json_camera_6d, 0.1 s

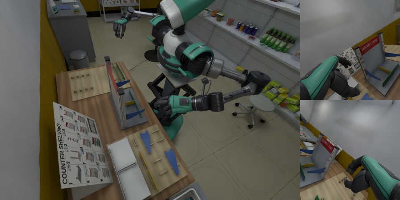R -229 -483 1046, -20 94 29, -43 19 -88, 22, tips 15 28 124, 24 66 125, 6 65 125, -10 41 66, -21 39 60. L 74 32 656, -45 34 83, 89 26 38, 75, tips 16 -4 125, 24 -92 126, 6 -95 125, -10 -40 66, -22 -40 59. Base. Camera 1582, 9 -66 -75
{"right": {"position": [-0.229, -0.483, 1.046], "rotation": [0.880, 0.300, -0.369, -0.433, 0.186, -0.882], "gripper": 0.022, "thumb": [0.015, 0.028, 0.124], "index": [0.024, 0.066, 0.125], "middle": [0.006, 0.065, 0.125], "ring": [-0.010, 0.041, 0.066], "little": [-0.021, 0.039, 0.060]}, "left": {"position": [0.074, 0.032, 0.656], "rotation": [0.084, -0.906, 0.415, 0.891, 0.255, 0.376], "gripper": 0.075, "thumb": [0.016, -0.004, 0.125], "index": [0.024, -0.092, 0.126], "middle": [0.006, -0.095, 0.125], "ring": [-0.010, -0.040, 0.066], "little": [-0.022, -0.040, 0.059]}, "base": [0.000, 0.000, 0.000]}

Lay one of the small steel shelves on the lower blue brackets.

{"right": {"position": [-0.229, -0.483, 1.046], "rotation": [0.880, 0.300, -0.369, -0.433, 0.187, -0.882], "gripper": 0.022, "thumb": [0.015, 0.029, 0.124], "index": [0.024, 0.066, 0.125], "middle": [0.006, 0.066, 0.125], "ring": [-0.010, 0.041, 0.066], "little": [-0.021, 0.039, 0.060]}, "left": {"position": [0.060, 0.064, 0.665], "rotation": [-0.053, -0.963, 0.264, 0.949, 0.034, 0.314], "gripper": 0.058, "thumb": [0.015, -0.014, 0.125], "index": [0.024, -0.084, 0.126], "middle": [0.006, -0.083, 0.125], "ring": [-0.010, -0.040, 0.066], "little": [-0.021, -0.040, 0.060]}, "base": [0.000, 0.000, 0.000]}
